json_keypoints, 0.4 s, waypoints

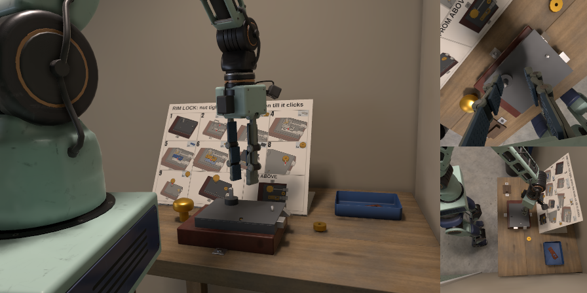R 432 -180 126, 0 0 -100, -69 -72 0, 40. Base. Camera -299 -247 304, 97 15 -16, 15 -99 -5
{"arm": {"points": [432.1, -179.8, 245.9, 452.4, -158.1, 125.8, 410.7, -201.9, 126.1]}, "base": [0.0, 0.0, 0.000]}

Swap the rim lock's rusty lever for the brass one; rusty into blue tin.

{"arm": {"points": [427.1, -262.9, 223.5, 430.3, -235.0, 103.4, 422.4, -291.9, 103.6]}, "base": [0.0, 0.1, 0.000]}
